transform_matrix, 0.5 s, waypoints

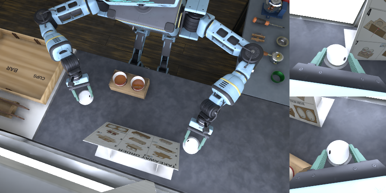R 588 -211 85, 48 32 -82, 56 -83 0, 70. L 663 410 78, 76 -11 -64, -15 -99 0, 68. Base. Camera 877 267 1198, -32 -14 -94, -30 95 -4
right matrix: 0.680 0.555 0.479 0.588 0.451 -0.832 0.323 -0.211 0.578 -0.004 -0.816 0.085; gripper: 0.070
left matrix: 0.637 -0.154 0.756 0.663 -0.103 -0.988 -0.115 0.410 0.764 -0.005 -0.645 0.078; gripper: 0.068
base: 0.000 0.000 0.000

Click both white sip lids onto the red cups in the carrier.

right matrix: 0.314 0.923 0.222 0.518 0.753 -0.384 0.534 -0.160 0.579 0.000 -0.816 0.126; gripper: 0.068
left matrix: 0.528 -0.577 0.623 0.553 -0.373 -0.816 -0.441 0.271 0.763 0.000 -0.647 0.104; gripper: 0.066
